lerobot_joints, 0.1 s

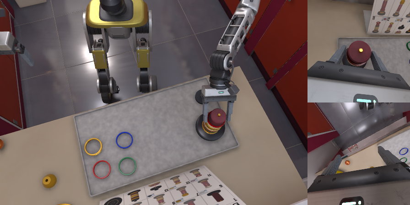R joints -14 131 21 116 -53 76 -146, 360 -299 1091, 0 0 -100, 0 100 0, 110. L joints 77 79 -92 110 48 -42 -129, 520 386 940, 71 2 -71, 2 -100 0, 74. Torso joints 416. Base. Camera 794 137 1738, -39 2 -92, 4 100 1
{"right_j1.pos": -14.0, "right_j2.pos": 131.0, "right_j3.pos": 20.7, "right_j4.pos": 115.8, "right_j5.pos": -52.7, "right_j6.pos": 75.6, "right_j7.pos": -146.3, "right_grip.pos": 100, "left_j1.pos": 77.0, "left_j2.pos": 79.4, "left_j3.pos": -91.6, "left_j4.pos": 109.8, "left_j5.pos": 48.5, "left_j6.pos": -42.4, "left_j7.pos": -129.0, "left_grip.pos": 67, "t1.pos": 415.8, "forward.pos": 0.0, "left.pos": 0.0, "turn_left.pos": 0.0}

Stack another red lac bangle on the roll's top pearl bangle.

{"right_j1.pos": -14.0, "right_j2.pos": 131.0, "right_j3.pos": 20.7, "right_j4.pos": 115.7, "right_j5.pos": -52.7, "right_j6.pos": 75.6, "right_j7.pos": -146.4, "right_grip.pos": 100, "left_j1.pos": 77.0, "left_j2.pos": 79.4, "left_j3.pos": -91.6, "left_j4.pos": 109.8, "left_j5.pos": 48.4, "left_j6.pos": -42.4, "left_j7.pos": -129.0, "left_grip.pos": 71, "t1.pos": 415.7, "forward.pos": -0.2, "left.pos": -0.1, "turn_left.pos": 0.0}
